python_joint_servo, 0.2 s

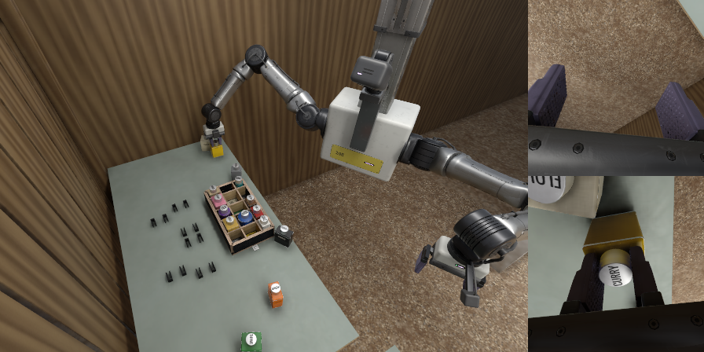R joints 39 123 -80 107 109 -51 -75, 162 -684 92, 0 0 -100, -82 58 0, 30. L joints 116 52 -97 92 106 -103 41, 530 330 334, 0 0 -100, 0 -100 0, 94. Torso joints 240. Camera 1013 119 961, -61 -37 -70, -52 86 0
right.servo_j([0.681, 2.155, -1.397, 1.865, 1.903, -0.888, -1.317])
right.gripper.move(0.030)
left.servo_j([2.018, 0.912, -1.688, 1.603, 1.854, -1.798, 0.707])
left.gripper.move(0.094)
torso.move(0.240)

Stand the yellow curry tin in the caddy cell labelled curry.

right.servo_j([0.691, 2.221, -1.311, 1.884, 1.950, -0.983, -1.335])
right.gripper.move(0.000)
